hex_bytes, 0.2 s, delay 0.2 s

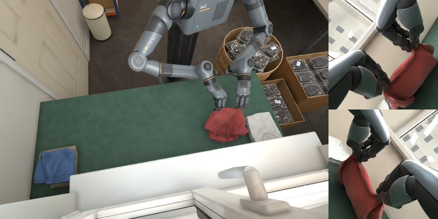R 305 837 355, 9 82 -57, 55 -51 -66, 0, tips 15 41 124, 24 52 126, 6 50 125, -13 47 121. L 413 839 366, 11 81 -58, 28 53 80, 0, tips 16 -47 121, 24 -52 125, 6 -51 124, -13 -48 121. Base. Camera 974, 1 93 38, 100 -1 0

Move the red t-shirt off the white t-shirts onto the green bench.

86672C869899849800FFF8008008008008008008008008008008008008638CF86376985B7F7FFF800800800800800800800800800800800800800800800
